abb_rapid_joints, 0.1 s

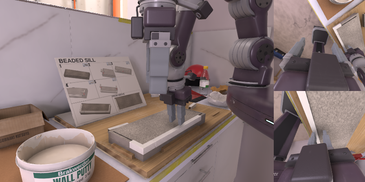R joints -12 12 35 118 -17 28 -19, 299 -168 83, -16 -17 -97, 73 -69 0, 25. L joints -17 14 3 108 0 55 17, 405 83 257, 0 0 -100, 0 -100 0, 94. Torso joints 740. Base. Camera 440 421 312, 0 -98 -22, -100 0 1
T_ROB_R: MoveAbsJ [-12.4,11.8,34.7,117.5,-16.7,27.9,-18.7], vmax, fine, tool0;
T_ROB_R: g_MoveTo 25.2;
T_ROB_L: MoveAbsJ [-17.0,14.0,3.2,107.7,0.0,55.1,17.0], vmax, fine, tool0;
T_ROB_L: g_MoveTo 94.0;
Set_torso [740.5];
Set_base [0.0,0.0,0.0];

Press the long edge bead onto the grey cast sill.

T_ROB_R: MoveAbsJ [-12.1,12.7,35.7,116.9,-18.0,26.7,-17.6], vmax, fine, tool0;
T_ROB_L: MoveAbsJ [-17.1,13.9,3.3,107.8,0.0,55.1,17.1], vmax, fine, tool0;
Set_base [0.1,0.0,0.0];
